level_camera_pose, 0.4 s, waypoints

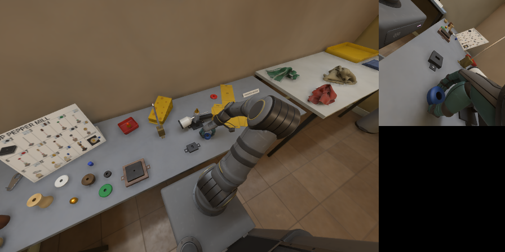R 106 624 419, 0 100 0, -99 0 -13, 38, tips 13 12 105, 20 62 106, 5 63 106. Base. Head -26 52. Camera 638, 0 79 62, 100 0 0
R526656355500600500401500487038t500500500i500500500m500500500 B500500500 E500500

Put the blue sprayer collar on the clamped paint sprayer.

R526653355500600500401500484020t502522495i499492498m500489496 E501500
